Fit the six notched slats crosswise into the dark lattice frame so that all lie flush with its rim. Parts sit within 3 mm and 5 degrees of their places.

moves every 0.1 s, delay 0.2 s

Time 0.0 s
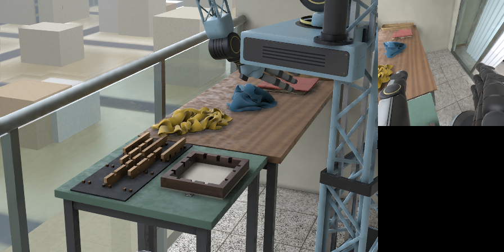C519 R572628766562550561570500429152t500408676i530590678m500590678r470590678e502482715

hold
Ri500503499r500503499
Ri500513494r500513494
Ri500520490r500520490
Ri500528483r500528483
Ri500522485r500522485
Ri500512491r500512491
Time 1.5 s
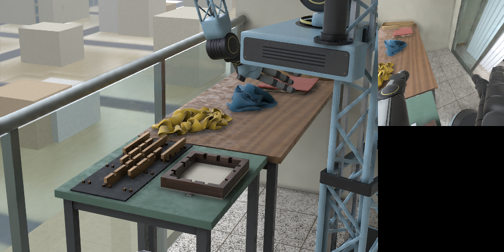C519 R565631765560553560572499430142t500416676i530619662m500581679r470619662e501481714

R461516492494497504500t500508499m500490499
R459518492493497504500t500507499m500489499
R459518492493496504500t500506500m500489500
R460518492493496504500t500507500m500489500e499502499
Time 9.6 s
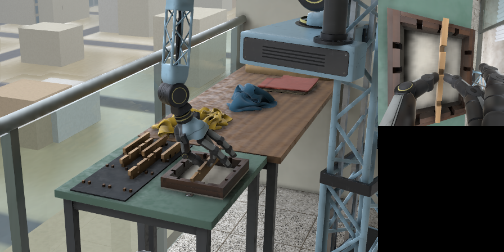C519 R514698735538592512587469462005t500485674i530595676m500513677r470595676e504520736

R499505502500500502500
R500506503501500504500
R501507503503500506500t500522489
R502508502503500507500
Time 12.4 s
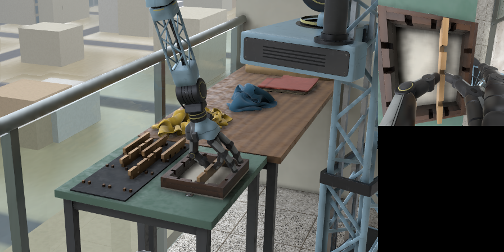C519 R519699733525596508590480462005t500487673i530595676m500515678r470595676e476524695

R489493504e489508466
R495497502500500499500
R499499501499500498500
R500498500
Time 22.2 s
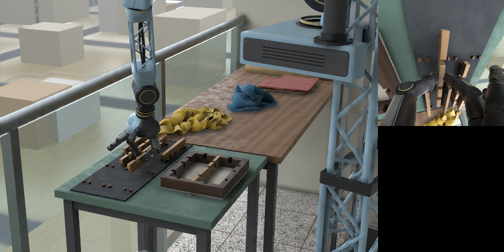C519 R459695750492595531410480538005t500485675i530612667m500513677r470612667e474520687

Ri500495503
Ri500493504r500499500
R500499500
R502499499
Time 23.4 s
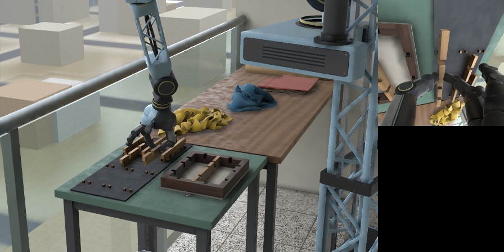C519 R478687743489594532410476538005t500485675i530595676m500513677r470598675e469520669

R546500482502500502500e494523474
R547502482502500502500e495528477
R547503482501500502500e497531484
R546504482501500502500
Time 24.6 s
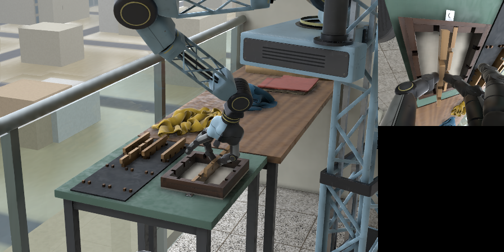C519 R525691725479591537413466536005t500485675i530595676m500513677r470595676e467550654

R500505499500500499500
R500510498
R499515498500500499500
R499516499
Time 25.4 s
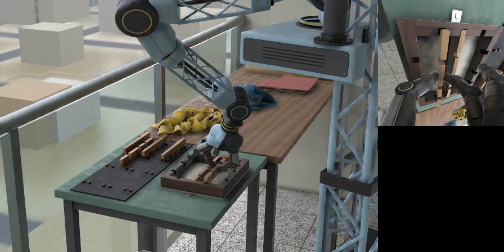C519 R525699725481591537413467536005t500485675i530595676m500513677r470595676e468556654

R501501499499500498500
R500501499499500497500e500496499
R499502499498501495500e499491499
R498503499496500493500
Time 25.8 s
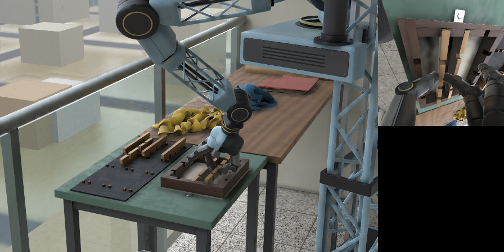C519 R526699725482592536412469536005t500485675i530595676m500513677r470595676e468555654

R499504501496500492500
R499505501497500494500
R499504501498500496500
R499504501499500497500
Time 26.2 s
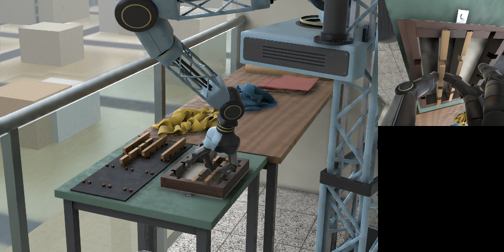C519 R525701725491594532410479537005t500485675i530595676m500513677r470595676e467550657

R499505501
R499505500499500499500
hold
hold
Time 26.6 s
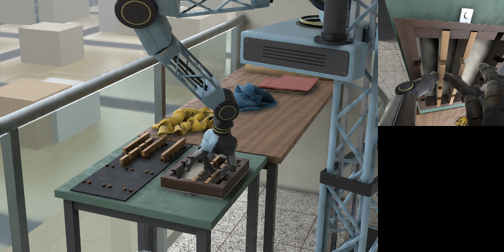C519 R525703725494595531409483537005t500485675i530595676m500513677r470595676e467550659

Rt500520491m500470484
R500501500t500507497m500489496
Rt500499500m500499500
R500500500m500501500
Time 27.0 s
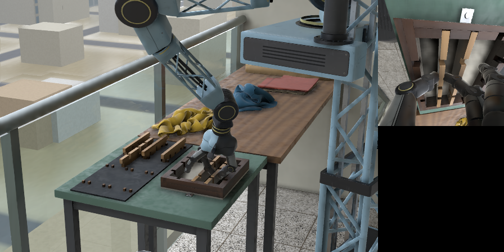C519 R525703725495595530409483538006t500484675i530595676m500514677r470595676e467549659

Rt500499500
R500499500t500499500
R500496500t500498500m500501500
R500492500m500501499
R500488500t500498499
R499485501t500499500e499487498
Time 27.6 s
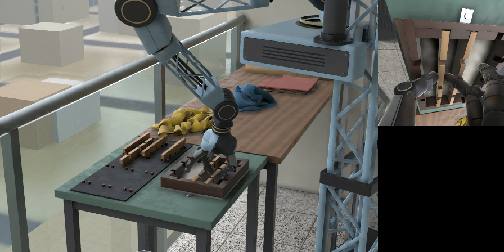C519 R525702725495595530409483537011t500482675i530595676m500516678r470595676e467548659

R492486505499500500500t500497500i500513493m500503501r500513493
R484490510497500501500i500520489m500503501r500519489
R475492517495499502500t500497501i500520488m500503501r500520488
R469491522494499503500i500517488r500517488e507466540
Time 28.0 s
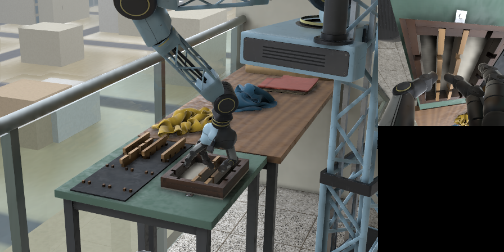C519 R522696726494595529409483538015t500480675i530601673m500518677r470601673e467540662

R463491525494499504500i500512491r500512491
R461493526493499504500r500508493
R460495527492499503500i500504497
R460495528492499503500i500501499r500502498e525469557
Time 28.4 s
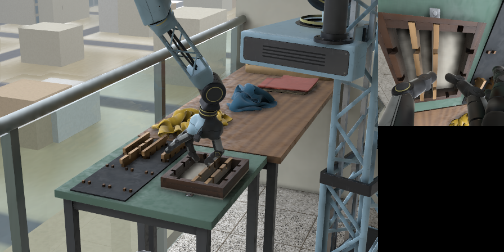C519 R508693735490597521409482537019t500478676i530622659m500520678r470621660e471526681

R459496528492499504500e528475556
R460498526492499504500e533478559
R464498525493499504500i500502498
R467499523494499504500
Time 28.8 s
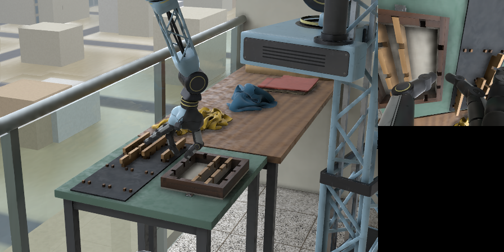C519 R490691746485598510409482538019t500478676i530623659m500520678r470624657e483514705

R468499521494499504500e525497536
R467499521494499504500e508508514
R466501521494498504500e498515502
R464502522493498504500e495522500
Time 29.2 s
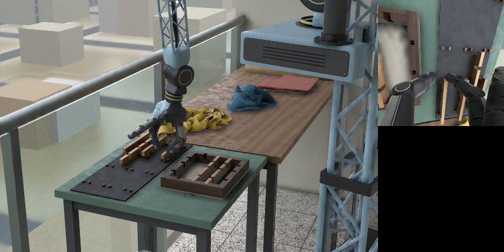C519 R475691756480598501410481538019t500478676i530622659m500520678r470624657e492513720

R462504525493499504500
R462506525494499504500
R464508522494499504500
R471507518495499504500
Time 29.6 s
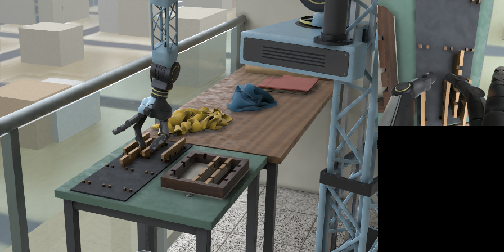C519 R459692766476597491410481538019t500478676i530622659m500520678r470624657e489525719

R480506514497499503500
R489504508498500503500
hold
hold
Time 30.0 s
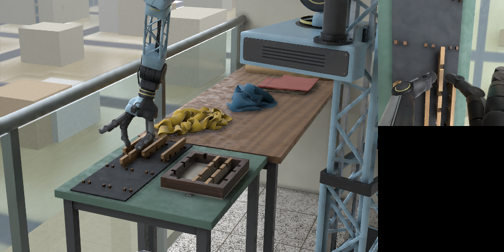C519 R448695773473595484410480538019t500478676i530622659m500520678r470624657e490535721

R500499500
hold
hold
R501506500500500499500
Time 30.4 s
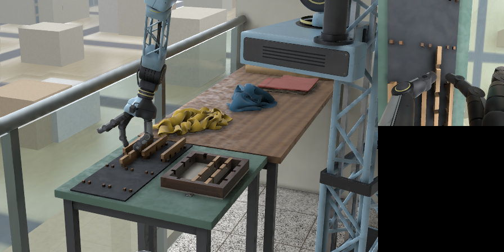C519 R448695773471594484410479538019t500478676i530622659m500520678r470624657e490535722

R501512501
R501516500500500499500
R500515500t500502500m500499500
R500511500t500505500m500496500
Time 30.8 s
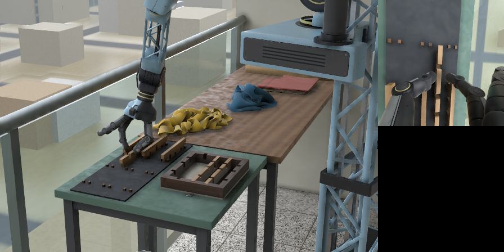C519 R448700773473595483410481538019t500478676i530622659m500520678r470624657e490539722

R500506500501500500500t500505500
R501503500t500505500m500496500
Rt500505500m500495500
Rt500501500
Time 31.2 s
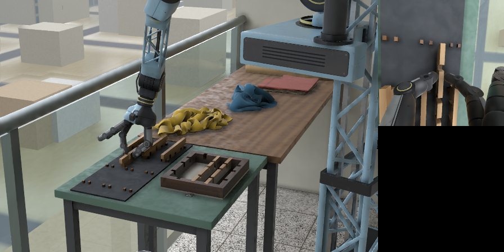C519 R448703773473595484410481538011t500482676i530622659m500516678r470624657e490542721

Rt500509496i500501499m500486494r500497502
R500496500t500519491i500498502m500471485r500494505
R500491500501500500500t500528485i500494505m500461476r500492506
R500483500502500499500i500492507m500463478r500492506e497481497
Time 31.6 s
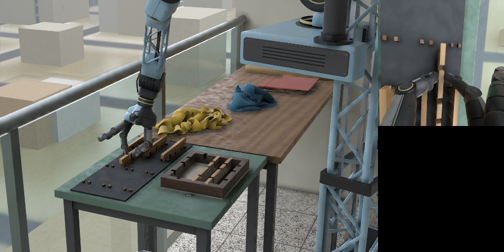C519 R448702773473595484410480538006t500484676i530621660m500513677r470622659e490542721

R500478499502500499500t500527486i500491506m500462478r500492506
R499475500i500493505r500492505
R500480499i500493505r500492505
R500487500i500492505r500492505
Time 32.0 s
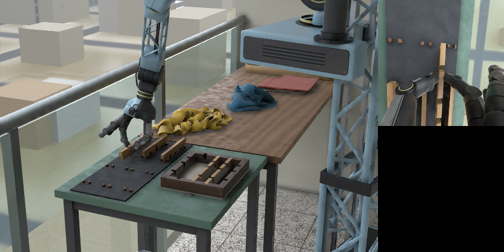C519 R448694773473595487410480538005t500485675i530611668m500513677r470612666e489533720

R500496500500500499500i500495503r500493504
Ri500499500r500493504
Ri500498501r500494504
R501499499
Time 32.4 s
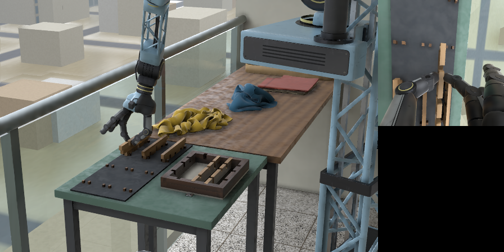C519 R448691773474596487410481538005t500485675i530604672m500513677r470603671e488530719

R507497494i500495502r500494503
R515495488501500501500
R524493482501500502500
R530492477501500502500i500495502r500498501
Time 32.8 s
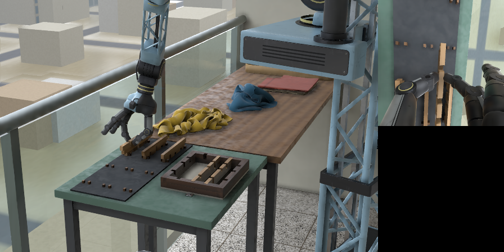C519 R451690771473596487410480538005t500485675i530600674m500513677r470597675e489527719

R535494472501500502500e516471514
R537497470501500502500e520474518
R538498470500500502500
R538499470500500502500
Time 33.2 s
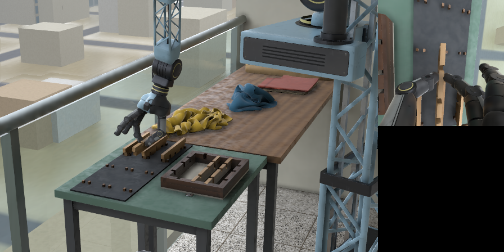C519 R467687758469595490411475538005t500485675i530595676m500513677r470595676e496514725

R537500469501500502500
R538501469501500502500e502494500
R537502469501500502500e495502495
R537504470501500502500e493506494
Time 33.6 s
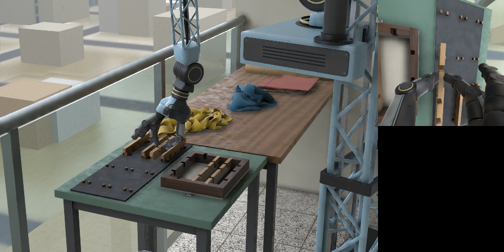C519 R481687747466594491412472538005t500485675i530595676m500513677r470595676e500509729

R535506472501500502500e493510495
R533507474e493513496
R526507479500499501500e494515497
R518506485500499501500e496512499
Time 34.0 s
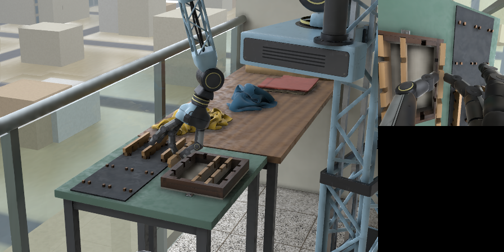C519 R496689734463593492413468538005t500485675i530595676m500513677r470595676e497513726

R510504492
hold
R501500499500500500500
R500500500
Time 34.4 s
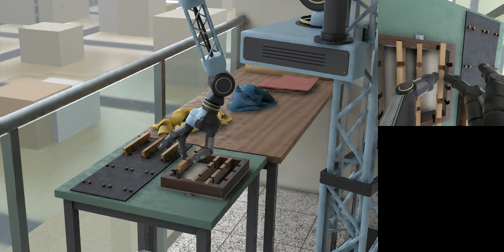C519 R501691730462592492413467537005t500485675i530595676m500513677r470595676e496516726

R500501500
R498504500
R497508499
R498513499
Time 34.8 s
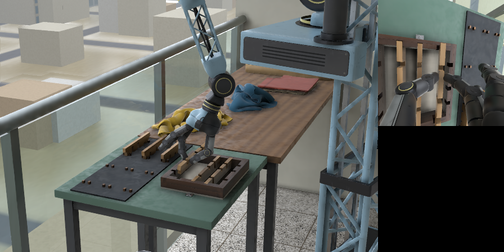C519 R501692730462592492413467537005t500485675i530595676m500513677r470595676e496517726

R499516500
R500513501
R500509500
R500509499
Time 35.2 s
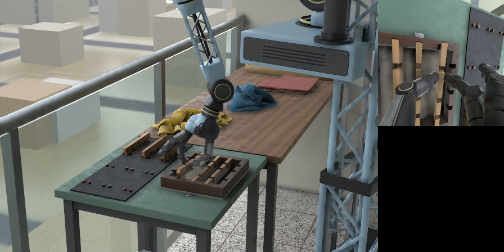C519 R501696730462592492413467537005t500486675i530595676m500514677r470595676e495522727

R500506499500500499500
R501500499500500498500
R501500498499500497500
R498502498497500495500
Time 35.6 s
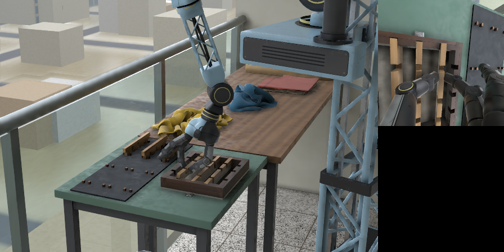C519 R501699730463593492413469537005t500486675i530595676m500514677r470595676e495524726

R497503499496500493500
R497504500496500493500
R498505500497500494500
R498505500498500495500
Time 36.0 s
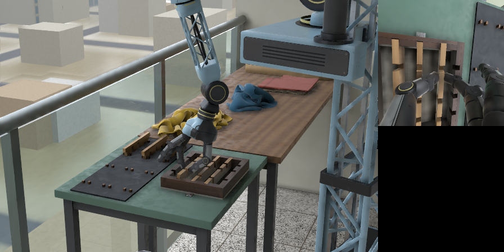C519 R501700730472595488410478538005t500486675i530595676m500514677r470595676e496521728

R498505500
R499505500499500498500e498504498
R499505500e499506499
Re501502502
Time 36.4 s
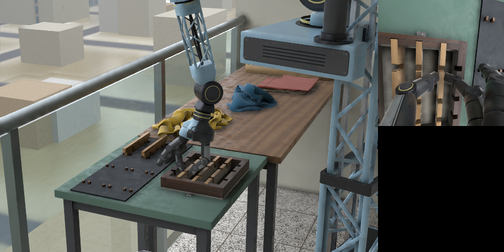C519 R500703730477596486409484538005t500485675i530595676m500514677r470595676e497522728

R500501500
hold
hold
Rt500520491m500470484
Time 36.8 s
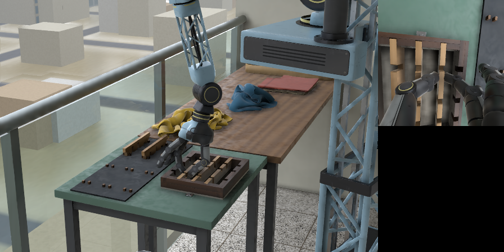C519 R500703730477596486409484538005t500486675i530595676m500514677r470595676e497523728

R500500500t500507497m500489496
Rt500499500m500500501
R500499500m500501500
Rt500499500
R500498500m500500499
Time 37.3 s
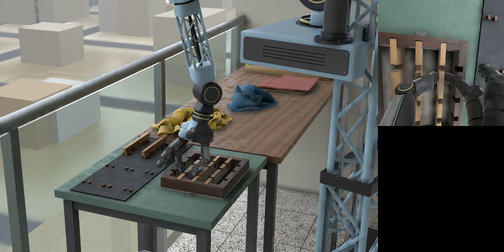C519 R500703730477596486409484538009t500483675i530595676m500516678r470595676e497522729

R500496500t500498499m500501499
R500493500
R500488500m500501499
R500484502t500499500m500501500
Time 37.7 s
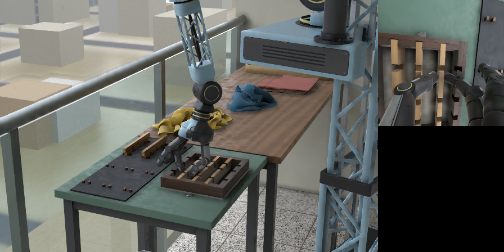C519 R500700730477596486409484538012t500482674i530595676m500517677r470595676e497521729

R498484509t500497501i500513493m500503501r500514493
R495488517501500500500t500497501i500517491r500517491
R492489528502500500500t500497501i500517490r500517490e509488506
R490490534502500500500i500516489r500516489e511489508
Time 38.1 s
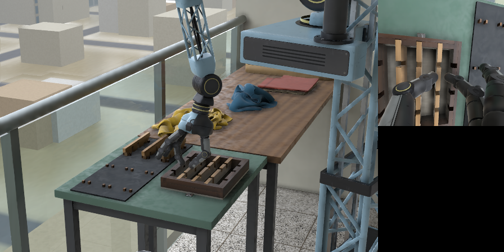C519 R498694736477596487409483538016t500480675i530608669m500519678r470608670e500514730

R488491540502501500500t500498501i500513490m500501500r500514490e513492511
R488493544503501500500i500510492r500510492
R488496545503500500500i500506495
R487498544503501500500r500502498
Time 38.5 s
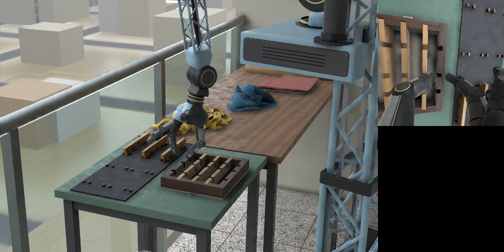C519 R493691753477597491409482538019t500478676i530622659m500520678r470622659e504511734

R487500544503501500500r500504496
R487501544503501500500
R487504542503501500500
R489507538503501500500r500503497
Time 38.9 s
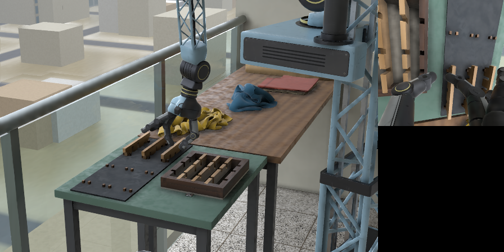C519 R488691770477597494410481539019t500478676i530625657m500520678r470621660e505514736

R491509531503500500500
R494508522503500501500
R497505512r500503497
hold
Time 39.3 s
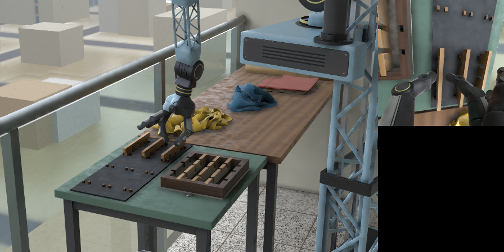C519 R484694784477597498410480538019t500478676i530625657m500520678r470621661e503522736

hold
Rr500503497
R500501500
R500505500500500499500r500503497
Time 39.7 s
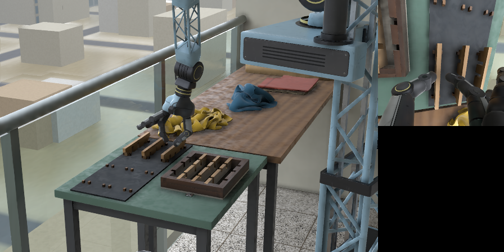C519 R484695785477597498410479538019t500478676i530625657m500520678r470619662e504523736

R501511499r500506495
R500514499
R501515500t500502500m500499500
R501511500t500505500m500495500r500503497
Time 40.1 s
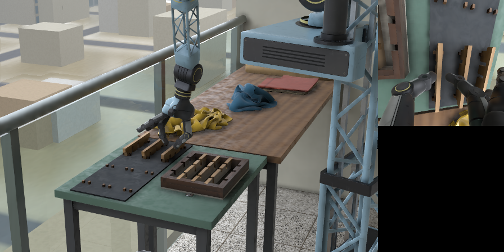C519 R484700784478597498410480538019t500478676i530625657m500520678r470623659e503527736

R500506500500500500500
Rt500505500m500495500
R500501499t500505500m500495500
Rt500501500m500499500
